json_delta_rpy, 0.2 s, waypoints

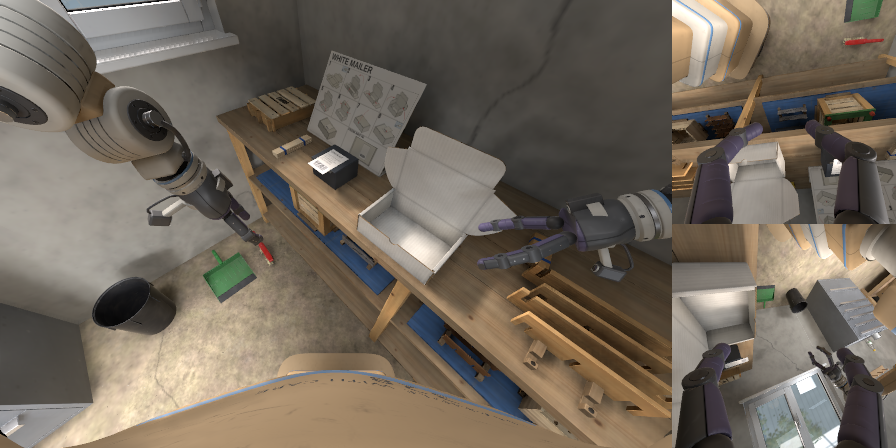R 301 -254 219, 17 76 -63, -76 51 41, 126, tips 0 -72 146, 0 71 147. L 365 167 182, 17 -24 -96, 82 57 0, 50, tips 0 33 146, 0 -33 146. Base. Head 0 52. Camera 98 -2 532, 61 0 -79, 0 -100 0

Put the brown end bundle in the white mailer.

{"right": {"position": {"x": -6.4, "y": -46.0, "z": -1.2}, "rotation": {"roll": 6.4, "pitch": 1.6, "yaw": -5.0}, "thumb": {"thumb_x": 0.0, "thumb_y": 0.1, "thumb_z": 0.0}, "index": {"index_x": 0.0, "index_y": -0.1, "index_z": -0.2}}, "left": {"position": {"x": 0.0, "y": 0.2, "z": -0.1}, "rotation": {"roll": 0.1, "pitch": 0.0, "yaw": 0.0}, "thumb": {"thumb_x": 0.0, "thumb_y": 0.0, "thumb_z": 0.1}, "index": {"index_x": 0.0, "index_y": 0.3, "index_z": -0.1}}, "base": {"forward": -0.1, "left": -0.1, "turn_left": 0.0}}
